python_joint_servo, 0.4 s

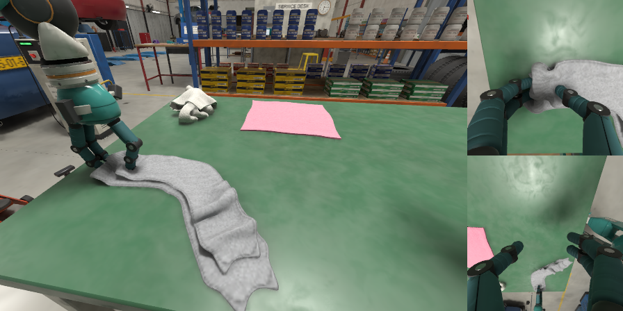R joints 80 84 -63 116 106 -80 -133, 402 -256 999, -1 20 -98, -100 -5 0, 69, tips 0 -44 145, 12 43 147, -12 43 147. L joints 90 72 -101 105 -87 58 -38, 441 279 838, 0 -5 -100, 3 -100 5, 32, tips 0 24 145, 12 -25 146, -12 -25 146. Torso joints 477. Base. Head 9 34. Camera 195 13 1048, 82 12 -57, 15 -99 0
right.servo_j([1.402, 1.467, -1.099, 2.019, 1.857, -1.401, -2.324])
right.gripper.move(0.069)
right.move_thumb(0.000, -0.044, 0.145)
right.move_index(0.012, 0.043, 0.147)
right.move_middle(-0.012, 0.043, 0.147)
left.servo_j([1.572, 1.248, -1.759, 1.828, -1.523, 1.012, -0.668])
left.gripper.move(0.032)
left.move_thumb(0.000, 0.024, 0.145)
left.move_index(0.012, -0.025, 0.146)
left.move_middle(-0.012, -0.025, 0.146)
torso.move(0.477)
base.move(0.000, 0.000, 0.000)
head.move(0.150, 0.601)

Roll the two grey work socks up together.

right.servo_j([1.403, 1.467, -1.099, 2.019, 1.857, -1.402, -2.324])
right.gripper.move(0.070)
left.servo_j([1.573, 1.240, -1.758, 1.831, -1.528, 1.013, -0.654])
left.gripper.move(0.021)
left.move_thumb(0.000, 0.019, 0.146)
left.move_index(0.012, -0.019, 0.147)
left.move_middle(-0.012, -0.019, 0.147)
head.move(0.147, 0.603)
